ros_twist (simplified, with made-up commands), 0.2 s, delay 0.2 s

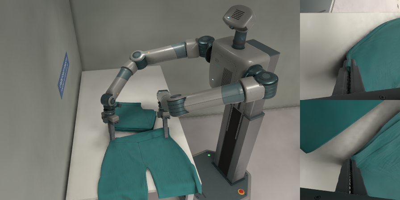R 737 -224 824, 8 25 -97, -28 93 22, 3. L 424 -92 822, 15 47 -87, 26 83 50, 4. Base. Camera 1033 934 2007, -35 -72 -60, -90 44 -1

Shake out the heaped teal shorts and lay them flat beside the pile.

right_twist: {linear: {x: 0.000, y: 0.000, z: 0.000}, angular: {x: 0.00, y: 0.00, z: 0.00}}
right_gripper: {position: 0.033}
left_twist: {linear: {x: 0.000, y: 0.000, z: 0.000}, angular: {x: 0.00, y: 0.00, z: 0.00}}
left_gripper: {position: 0.033}
cmd_vel: {linear: {x: 0.000, y: 0.000}, angular: {z: 0.00}}
